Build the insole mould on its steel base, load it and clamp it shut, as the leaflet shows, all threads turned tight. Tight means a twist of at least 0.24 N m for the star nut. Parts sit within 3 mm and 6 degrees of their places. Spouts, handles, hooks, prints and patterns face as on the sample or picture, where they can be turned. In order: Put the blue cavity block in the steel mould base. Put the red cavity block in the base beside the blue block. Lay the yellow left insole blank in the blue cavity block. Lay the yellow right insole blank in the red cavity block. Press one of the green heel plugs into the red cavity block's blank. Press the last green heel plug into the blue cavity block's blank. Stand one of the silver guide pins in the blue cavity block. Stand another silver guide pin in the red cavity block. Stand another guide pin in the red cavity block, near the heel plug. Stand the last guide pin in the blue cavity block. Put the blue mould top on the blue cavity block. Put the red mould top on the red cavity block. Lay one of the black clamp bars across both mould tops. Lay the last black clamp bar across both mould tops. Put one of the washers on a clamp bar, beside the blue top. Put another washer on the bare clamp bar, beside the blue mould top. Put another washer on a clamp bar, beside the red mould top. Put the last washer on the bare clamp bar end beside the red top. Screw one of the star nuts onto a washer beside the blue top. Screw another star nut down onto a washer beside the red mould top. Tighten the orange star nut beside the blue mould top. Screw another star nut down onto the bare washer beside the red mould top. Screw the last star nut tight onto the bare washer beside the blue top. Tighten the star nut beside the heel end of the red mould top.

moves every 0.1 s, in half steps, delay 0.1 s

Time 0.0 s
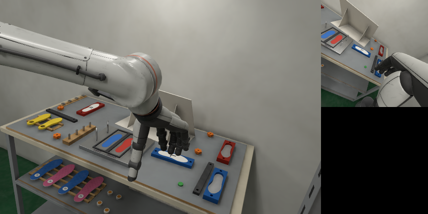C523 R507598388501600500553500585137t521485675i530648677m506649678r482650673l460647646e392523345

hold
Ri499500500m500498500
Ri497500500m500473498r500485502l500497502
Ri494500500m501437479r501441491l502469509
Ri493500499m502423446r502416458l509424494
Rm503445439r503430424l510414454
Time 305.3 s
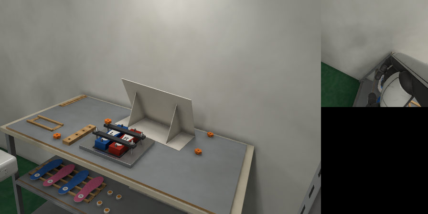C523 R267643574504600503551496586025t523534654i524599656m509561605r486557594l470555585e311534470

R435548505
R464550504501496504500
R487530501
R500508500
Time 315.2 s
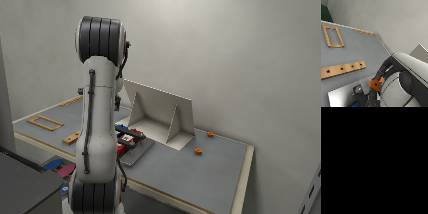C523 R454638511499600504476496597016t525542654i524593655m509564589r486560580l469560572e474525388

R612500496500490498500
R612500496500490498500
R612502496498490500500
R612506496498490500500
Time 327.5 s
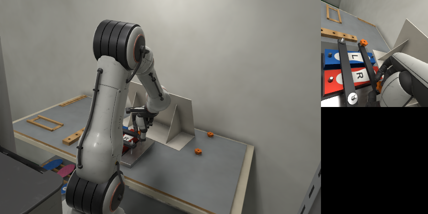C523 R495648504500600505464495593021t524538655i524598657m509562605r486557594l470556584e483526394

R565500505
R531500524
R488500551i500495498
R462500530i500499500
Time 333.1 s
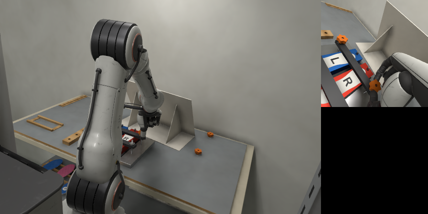C523 R497649508501600504500496600014t521541654i526590656m509562590r486559581l469559573e480526391

R500498498500508500500
R500498498500506500500
R503498497500506498500
R501498496500508500500
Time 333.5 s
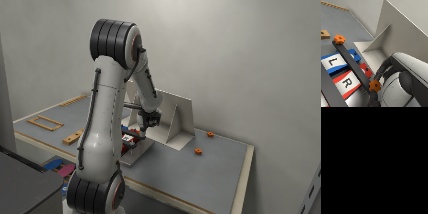C523 R498649508501600504504496600015t522541654i526590656m509564589r486560580l469560572e479525391

R501498496500508500500
R500498498500506500500
R500498498500506500500
R500496498500508500500
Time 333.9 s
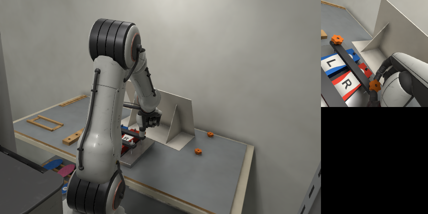C523 R498649507501600504508496600015t522541654i526590656m509564589r486560580l469560572e479525391

R500498498500508500500
R501498496500508500500
Rt508523491r500501499
R500498498500506500500
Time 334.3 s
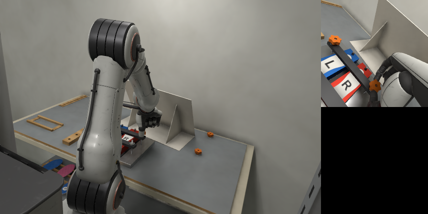C523 R498648507501600503513496599015t522541654i526590656m509564589r486560580l469560572e479525390

R500498498500508500500
R500498498502508499500
R500496498502508499500
R500498498500508500500
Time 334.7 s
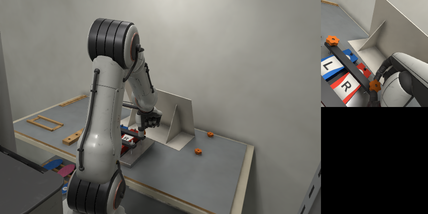C523 R498648507502600504517496598015t522541654i526590656m509564589r486561579l469560572e478525390

R500498498
R500498498500506500500t509523490
R500498498500508500500
R500498498500508500500
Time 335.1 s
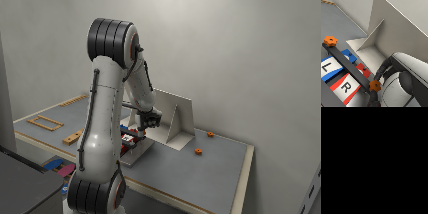C523 R498649507501600504521496598015t522541654i526590656m509564589r486561579l469560572e478525390

R500496498500508500500
R500496498500506500500
R499498498498506500500
R499498498498508500500
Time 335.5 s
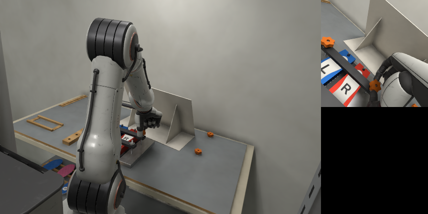C523 R498649507501600504525496597015t522541654i526590656m509564589r486561579l469560572e478525390

hold
R499498498500506498500t510523491
R499496498500508498500
R499496498500508500500
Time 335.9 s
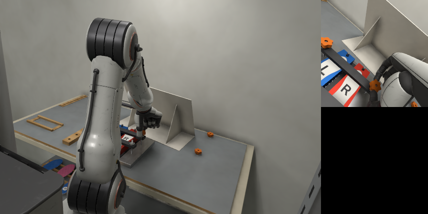C523 R498649507502600504529496596015t522541654i526590656m509564589r486561579l469560572e477525389

R499498498500508500500
R499498498498510500500
R499498498498512500500
R498498500500512498500
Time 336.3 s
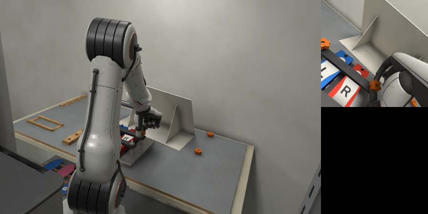C523 R498649507501600503534496594015t523541654i526590656m509564589r486561579l469560572e477525390

R499498498500512498500
R497498497500512500500
R498498500498512500500
R498498500498512500500
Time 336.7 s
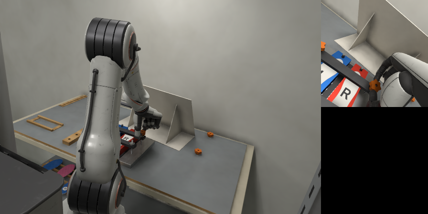C523 R498648507502600504541496591015t523541654i526590656m509564589r486561579l469560572e477525390

R497498497500514500500
R499498498500514498500
R498498500500514498500
R498498500498514500500t510523491
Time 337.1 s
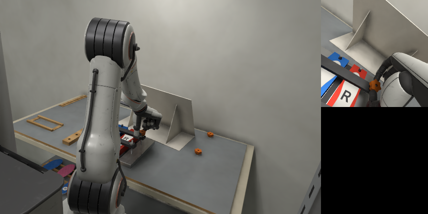C523 R498648507502600504550496587015t523541654i526590656m509564589r486561579l469560572e476525390

R500498498500498500500
hold
hold
hold
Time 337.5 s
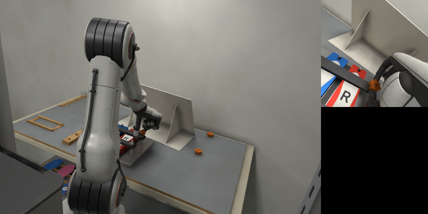C523 R498648507502600504548496588015t525541655i526590656m509564589r486561579l469560572e476525390

hold
R500498498500500500500
hold
hold
hold
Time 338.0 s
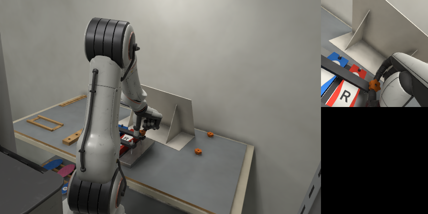C523 R498648507502600504547496588015t526541655i525590656m509564589r486561579l469560572e476525390

Rt506519492i502482491
Rt503508497i501492497
Rt500499500i501500500
Ri500501500
Rt501499500i500501500
Rt501498500i500502500
Rt500496500i500504500m500500501r500500501l500500501
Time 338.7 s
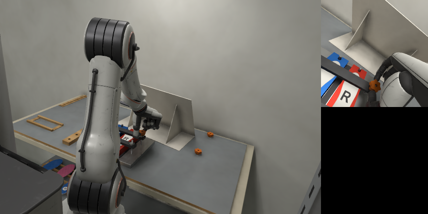C523 R498648507502600504548496588019t525538655i526593657m509564589r486561579l469560572e476525390

Rt499495500i499506499m500499507r500499502l500500504
Rt498498500i498504500m500497511r500497509l501497507
Rt499500500m500498511r500498506l501496508
Ri499500500m500499508r500496506l501497506
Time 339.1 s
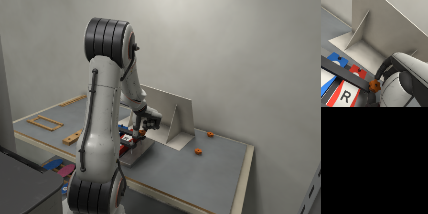C523 R498648507502600504548496588025t524534655i524598657m509562598r486558585l469558578e476525390

Rt500501500m500500505r500498505l501500502
Rl501500503
Rr500500503
Rr500501502
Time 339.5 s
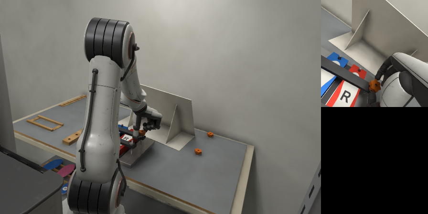C523 R498648507502600504548496588023t524535655i524598656m509561605r486556591l470556583e476525390

Rr500501502l500500501
hold
Rt500502500i500498500m499500501
Rt500508500i501493500r500500501
R498498500500502500500t500508500i501492500
Rt500504498i500496498m500500499r500500499l501500499
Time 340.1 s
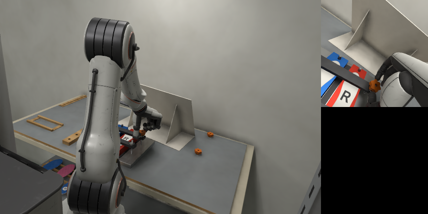C523 R498648507502600504549496587016t524540655i524593657m508561605r486557594l469556584e476525390

Rt501510495i501491495m501500496r500501496l501500497
Rt502518492i503484491m501500495r500500496l501501496
Rt503521491i504482491m500500495r500500496
Rt503522491i503480491m500500495r500500496l501501496
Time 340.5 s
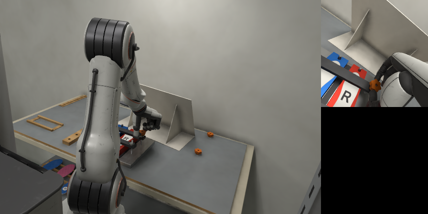C523 R498649507502600504549496587014t523542654i525591655m509561600r486557589l470557581e476525390

Rm500500496r500500496
Rt503521492m500500496r499501496l500501497
Rm500500496r499501496l500501497
R500496500500506500500m500500496r500501496l500501497
